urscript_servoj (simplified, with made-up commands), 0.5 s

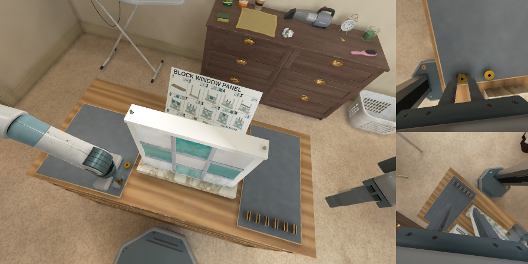R joints 125 70 -92 115 -65 112 -161, 441 -414 451, 0 0 -100, -52 86 0, 67. L joints 87 50 -125 135 -120 67 3, 386 247 23, 0 0 -100, 100 2 0, 29. Torso joints 794. Base. Camera 257 -59 878, 49 5 -87, 27 -96 10
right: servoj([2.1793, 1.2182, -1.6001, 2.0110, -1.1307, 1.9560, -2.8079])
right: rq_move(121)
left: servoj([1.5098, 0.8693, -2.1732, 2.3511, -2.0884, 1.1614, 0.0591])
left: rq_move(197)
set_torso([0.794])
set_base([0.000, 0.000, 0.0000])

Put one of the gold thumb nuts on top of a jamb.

right: servoj([2.1834, 1.2199, -1.6085, 2.0131, -1.1319, 1.9515, -2.8096])
left: servoj([1.6557, 0.8902, -2.1469, 2.4106, -1.9377, 1.1942, -0.0331])
left: rq_move(255)
set_torso([0.796])
set_base([0.000, 0.000, 0.0001])
